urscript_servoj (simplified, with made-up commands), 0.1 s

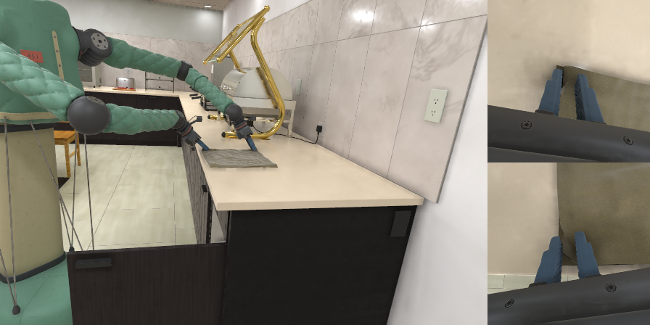R joints 66 -14 -102 89 23 -56 -111, 517 545 890, 40 63 -67, 82 -57 -5, 18. L joints 27 84 -50 103 46 -51 -95, 686 732 890, 47 29 -84, 72 -67 17, 18. Torso joints 767. Camera 1428 -616 1248, -49 83 -28, 85 52 8
right: servoj([1.1466, -0.2413, -1.7763, 1.5593, 0.4076, -0.9845, -1.9453])
right: rq_move(214)
left: servoj([0.4720, 1.4715, -0.8650, 1.7984, 0.8073, -0.8963, -1.6530])
left: rq_move(214)
set_torso([0.767])

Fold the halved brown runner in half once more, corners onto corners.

right: servoj([1.1455, -0.2449, -1.7770, 1.5592, 0.4062, -0.9879, -1.9432])
right: rq_move(213)
left: servoj([0.4700, 1.4767, -0.8655, 1.7992, 0.8102, -0.8917, -1.6535])
